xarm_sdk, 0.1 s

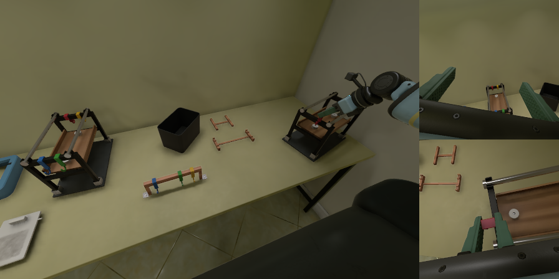R 529 -660 241, 57 14 -81, 25 -97 0, 20. L 405 401 618, 99 -12 -7, -14 -92 -37, 110. Base. Head -20 44. Camera 159 -28 638, 68 -25 -70, -34 -94 0
right.set_servo_cartesian([528.6, -660.5, 241.0, 179.8, -35.9, 14.3])
right.set_gripper_position(155)
left.set_servo_cartesian([405.3, 401.5, 618.5, -100.5, -68.2, -87.1])
left.set_gripper_position(850)
base.move(0.0, 0.0, 0.0)
head.move(-20.0, 44.1)

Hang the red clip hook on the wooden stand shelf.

right.set_servo_cartesian([528.4, -666.7, 231.9, 179.9, -36.2, 13.7])
right.set_gripper_position(0)
left.set_servo_cartesian([405.3, 401.6, 618.5, -100.5, -68.2, -87.1])
base.move(0.2, -0.2, 0.0)
